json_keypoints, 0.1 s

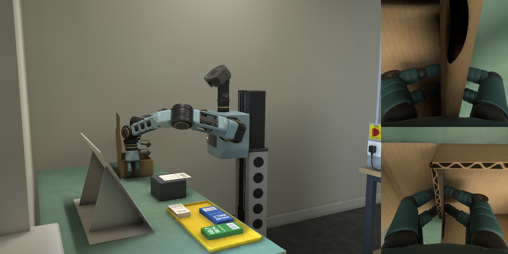R 533 -118 21, 19 1 -98, -9 100 0, 0, tips 17 -10 128, 19 5 125, -19 5 124, -19 -9 125. L 535 111 2, -1 8 -100, -8 99 8, 5, tips 19 9 108, 19 -12 106, -19 -12 107, -19 9 108. Base. Camera 590 1737 456, -20 -97 -13, -98 21 -1
{"right": {"points": [509.8, -119.5, 138.7, 533.6, -127.8, 21.0, 531.8, -107.9, 20.9], "thumb": [17.3, -10.3, 128.3], "index": [18.6, 4.9, 124.9], "middle": [-18.6, 5.4, 123.7], "ring": [-18.6, -9.2, 125.3]}, "left": {"points": [535.4, 100.8, 121.9, 533.6, 122.9, 3.3, 535.6, 98.4, 1.3], "thumb": [18.6, 8.9, 108.5], "index": [18.6, -11.9, 105.7], "middle": [-18.6, -11.8, 107.0], "ring": [-18.6, 8.9, 108.2]}, "base": [0.0, 0.0, 0.000]}

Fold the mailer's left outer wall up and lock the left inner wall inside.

{"right": {"points": [512.0, -119.2, 134.7, 535.2, -127.5, 16.8, 533.3, -107.6, 16.8], "thumb": [17.5, -7.3, 127.3], "index": [18.6, 1.4, 123.5], "middle": [-18.6, -0.5, 120.9], "ring": [-18.6, -2.5, 122.4]}, "left": {"points": [537.5, 100.9, 111.2, 534.8, 122.8, -7.4, 536.7, 98.6, -9.4], "thumb": [18.6, 6.2, 107.5], "index": [18.6, -14.5, 107.0], "middle": [-18.6, -12.2, 107.9], "ring": [-18.6, 6.1, 106.8]}}
